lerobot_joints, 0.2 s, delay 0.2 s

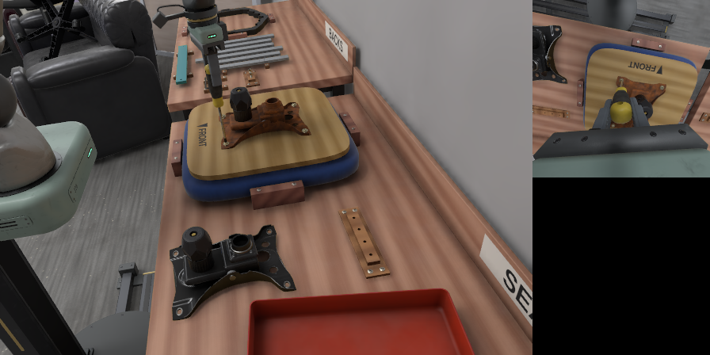R joints -10 18 13 115 -6 47 11, 452 159 259, 0 0 -100, -26 97 0, 31. Torso joints 559. Base. Camera 492 -770 624, 4 81 -58, 99 -13 -11
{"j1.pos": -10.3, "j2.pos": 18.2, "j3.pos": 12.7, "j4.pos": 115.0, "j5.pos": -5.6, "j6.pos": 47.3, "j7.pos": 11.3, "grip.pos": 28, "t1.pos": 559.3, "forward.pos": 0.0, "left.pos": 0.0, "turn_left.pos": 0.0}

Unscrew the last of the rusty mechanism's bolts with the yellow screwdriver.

{"j1.pos": -1.5, "j2.pos": 19.3, "j3.pos": 23.5, "j4.pos": 115.2, "j5.pos": -10.5, "j6.pos": 47.3, "j7.pos": -39.8, "grip.pos": 19, "t1.pos": 559.1, "forward.pos": 0.0, "left.pos": -0.2, "turn_left.pos": 0.0}
